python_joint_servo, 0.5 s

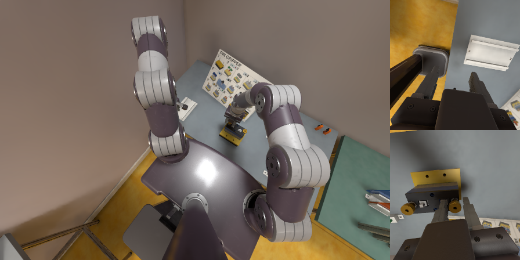R joints -36 47 30 75 0 28 -150, 412 72 146, 0 0 -100, -10 99 0, 35. L joints 44 35 32 114 -4 -2 50, 264 387 149, 1 0 -100, 100 0 1, 66. Torso joints 912. Base. Camera -10 36 913, 31 22 -92, 57 -82 0
right.servo_j([-0.636, 0.820, 0.532, 1.305, 0.003, 0.480, -2.613])
right.gripper.move(0.035)
left.servo_j([0.771, 0.616, 0.556, 1.993, -0.075, -0.033, 0.876])
left.gripper.move(0.066)
torso.move(0.912)
base.move(0.000, 0.000, 0.000)

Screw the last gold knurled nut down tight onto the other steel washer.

right.servo_j([-0.636, 0.822, 0.530, 1.302, 0.000, 0.486, -2.851])
right.gripper.move(0.000)
left.servo_j([0.772, 0.617, 0.555, 1.993, -0.077, -0.033, 0.876])
